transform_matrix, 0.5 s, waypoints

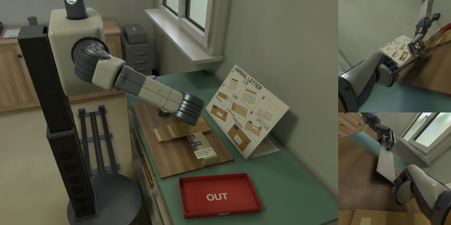R 463 26 23, 11 41 -91, 23 88 42, 0, tips 21 44 80, 17 48 125, 6 44 75, -10 40 66, -22 39 60. L 416 212 63, 51 -52 -69, -48 49 -73, 2, tips 16 -41 121, 22 -58 123, 6 -57 122, -10 -41 58, -22 -41 53. Base. Camera 58 -1005 854, 27 76 -60, 95 -32 2
right matrix: -0.966 0.234 0.107 0.463 0.258 0.876 0.408 0.026 0.002 0.421 -0.907 0.023; gripper: 0.000; thumb: 0.021 0.044 0.080; index: 0.017 0.048 0.125; middle: 0.006 0.044 0.075; ring: -0.010 0.040 0.066; little: -0.022 0.039 0.060
left matrix: -0.711 -0.482 0.511 0.416 -0.703 0.487 -0.518 0.212 0.001 -0.728 -0.686 0.063; gripper: 0.002; thumb: 0.016 -0.041 0.121; index: 0.022 -0.058 0.123; middle: 0.006 -0.057 0.122; ring: -0.010 -0.041 0.058; little: -0.022 -0.041 0.053
base: 0.000 0.000 0.000

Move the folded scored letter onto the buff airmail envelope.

right matrix: -0.966 0.234 0.107 0.464 0.257 0.876 0.407 0.021 0.002 0.421 -0.907 0.029
left matrix: -0.711 -0.444 0.545 0.415 -0.703 0.443 -0.556 0.212 0.005 -0.779 -0.628 0.084; gripper: 0.000; thumb: 0.017 -0.057 0.115; index: 0.021 -0.047 0.119; middle: 0.005 -0.047 0.118; ring: -0.011 -0.043 0.056; little: -0.021 -0.042 0.052
